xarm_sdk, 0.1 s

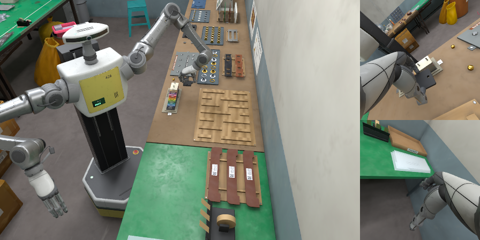R 517 -427 190, 0 0 -100, 100 0 0, 104, tips 9 -10 133, 25 112 135, 7 113 135, -11 113 131. L 132 570 109, 0 1 -100, 73 69 1, 28, tips 14 -19 123, 17 -80 124, 7 -47 73, -11 -45 64. Base. Camera 1272 -376 1139, -58 45 -68, 62 78 -2
right.set_servo_cartesian([517.4, -427.0, 190.5, -179.8, 0.0, 90.0])
right.set_gripper_position(850)
right.move_thumb(8.8, -10.0, 133.1)
right.move_index(24.9, 112.2, 134.9)
right.move_middle(6.5, 112.7, 135.3)
right.move_ring(-11.4, 113.1, 131.4)
left.set_servo_cartesian([131.7, 570.5, 108.8, 179.6, -0.5, 133.3])
left.set_gripper_position(231)
left.move_thumb(14.5, -19.4, 123.0)
left.move_index(16.9, -80.4, 124.0)
left.move_middle(6.7, -47.2, 73.0)
left.move_ring(-11.0, -44.7, 64.5)
base.move(0.0, 0.0, 0.0)

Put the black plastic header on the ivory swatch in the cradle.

right.set_servo_cartesian([517.4, -427.6, 190.5, -179.9, 0.0, 90.0])
left.set_servo_cartesian([80.0, 540.5, 123.5, 180.2, -2.0, 134.3])
left.set_gripper_position(106)
left.move_thumb(15.5, -33.4, 120.0)
left.move_index(18.9, -66.4, 120.0)
left.move_middle(6.7, -47.2, 72.8)
left.move_ring(-11.0, -44.8, 64.1)
